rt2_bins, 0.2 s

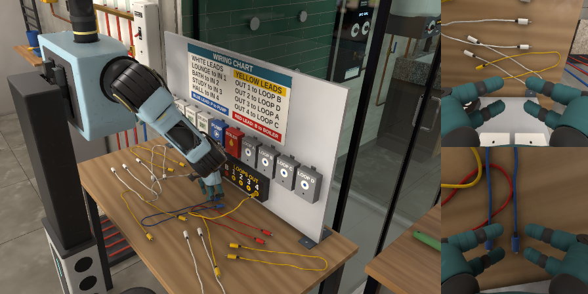R 406 -82 23, -2 0 -100, 25 97 0, 24, tips 19 -20 109, 19 20 109, -19 20 109, -19 -21 109. L 353 338 203, 3 0 -100, 0 100 0, 24, tips 19 20 109, 19 -20 109, -19 -20 109, -19 20 109. Base. Camera -283 -987 884, 55 68 -49, 78 -63 1

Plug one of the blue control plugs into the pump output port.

0 128 128 116 128 128 128 200 128 128 128 128 128 128 128 128 128 128 128 128 128 128 128 128 128 128 199 128 128 128 128 128 128 128 128 128 128 128 128 128 128 128
